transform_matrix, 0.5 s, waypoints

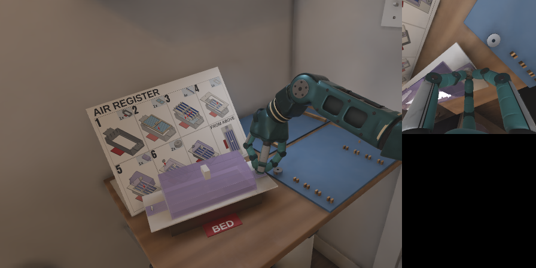R 352 104 74, 4 21 -98, -92 -37 -12, 12, tips 0 -15 149, 14 8 150, -10 6 149. Base. Camera -157 422 525, 83 -27 -49, -37 -92 -12
matrix: 0.384 -0.923 0.038 0.352 -0.905 -0.368 0.214 0.104 -0.184 -0.116 -0.976 0.074; gripper: 0.012; thumb: 0.000 -0.015 0.149; index: 0.014 0.008 0.150; middle: -0.010 0.006 0.149
base: 0.000 0.000 0.000

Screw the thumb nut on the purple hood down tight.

matrix: 0.371 -0.928 0.031 0.353 -0.911 -0.358 0.207 0.104 -0.181 -0.105 -0.978 0.068; gripper: 0.034; thumb: 0.000 -0.026 0.153; index: 0.022 0.012 0.153; middle: -0.023 0.014 0.153
base: -0.001 0.000 0.000
